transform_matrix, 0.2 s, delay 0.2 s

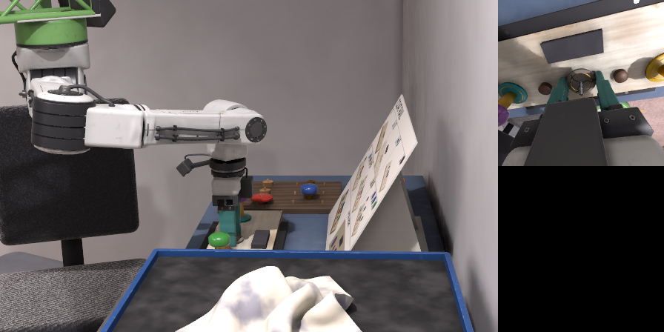R 547 -310 32, 0 0 -100, -62 -78 0, 49. Base. Camera -185 -1632 572, 49 83 -26, 86 -51 -3
matrix: 0.782 -0.624 0.004 0.547 -0.624 -0.782 -0.003 -0.310 0.005 -0.001 -1.000 0.032; gripper: 0.049
base: 0.000 0.000 0.000

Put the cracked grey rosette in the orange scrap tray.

matrix: 0.781 -0.624 0.001 0.547 -0.624 -0.781 0.001 -0.310 0.000 -0.001 -1.000 0.041; gripper: 0.039
